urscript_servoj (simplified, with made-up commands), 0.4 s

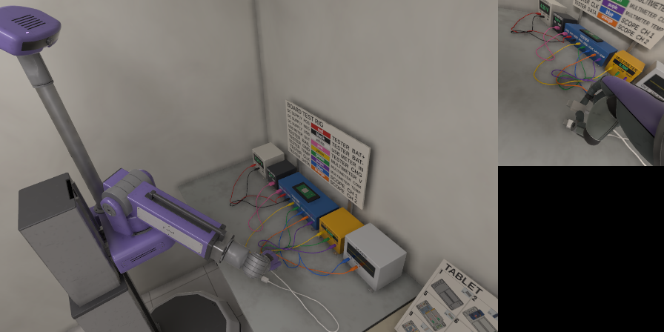R joints 58 68 20 40 -77 -82, 380 -291 74, -10 27 -96, 95 30 -1, 0, tips 18 34 105, 19 60 104, 7 32 72, -8 28 65, -17 31 57. Torso joints 697. Base. Camera 27 -977 1098, 38 73 -57, 84 -53 -12
servoj([1.0059, 1.1933, 0.020, 0.7027, -1.3525, -1.4253])
rq_move(255)
set_thumb([0.018, 0.034, 0.105])
set_index([0.019, 0.060, 0.104])
set_middle([0.007, 0.032, 0.072])
set_ring([-0.008, 0.028, 0.065])
set_little([-0.017, 0.031, 0.057])
set_torso([0.697])
set_base([0.000, 0.000, 0.0000])

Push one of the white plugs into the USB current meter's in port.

servoj([0.7760, 1.1999, 0.023, 0.7378, -1.0239, -1.0063])
set_thumb([0.020, 0.054, 0.090])
set_index([0.023, 0.041, 0.091])
set_middle([0.007, 0.032, 0.071])
set_ring([-0.008, 0.029, 0.064])
set_little([-0.016, 0.031, 0.057])
